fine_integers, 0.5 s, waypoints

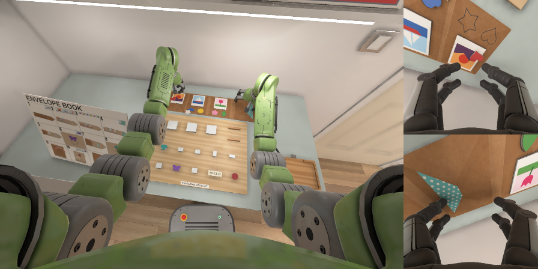R 678 -244 34, 45 2 -89, 40 89 22, 87, tips 18 -51 146, 18 51 146, -18 51 146, -18 -51 147. L 738 153 65, 30 7 -95, -27 96 -1, 38, tips 19 27 147, 18 -27 146, -18 -27 146, -18 27 146. Base. Head 0 60. Camera 101 0 691, 50 0 -87, 0 -100 0
67825,-24388,3355,6323,26158,1808,8678,1804,-5133,14633,1842,5146,14641,-1842,5066,14634,-1842,-5085,14664,73800,15273,6505,-3886,28053,453,3776,1874,2720,14651,1842,-2656,14627,-1842,-2710,14649,-1842,2694,14644,0,0,0,-10,10496

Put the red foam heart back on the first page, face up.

67766,-24442,3027,6089,26191,1785,8874,1827,-5396,14628,1842,5154,14644,-1842,5067,14631,-1842,-5092,14655,74748,16954,5602,-5776,27692,954,3757,1874,2736,14601,1842,-2691,14635,-1842,-2745,14656,-1842,2728,14652,1,8,-1,-7,10481
